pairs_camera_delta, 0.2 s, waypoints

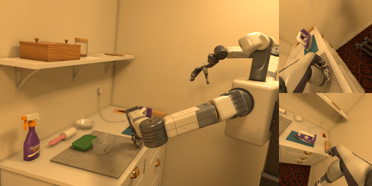R 395 -80 1633, -9 97 20, -76 -20 62, 96, tips 15 -12 123, 21 106 124, 4 106 125, -13 107 122, -28 104 102. L -2 282 1386, -9 97 20, -30 17 -94, 12, tips 15 -33 124, 21 -61 125, 4 -60 126, -13 -55 121, -27 -56 109. Base. Camera 594, 9 -97 -20

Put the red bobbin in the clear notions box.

R: position x=+0 y=+0 z=+0 | L: position x=-16 y=-37 z=-13 rotation rx=+0.1 ry=-0.1 rz=+0.0 grip=-12 thumb thumb_x=+1 thumb_y=-12 thumb_z=-3 index index_x=-1 index_y=+8 index_z=-2 middle middle_x=+0 middle_y=+6 middle_z=-2 ring ring_x=+0 ring_y=+0 ring_z=+0 little little_x=+0 little_y=+1 little_z=+0 | base forward=+0 left=+0 turn_left=+0.0
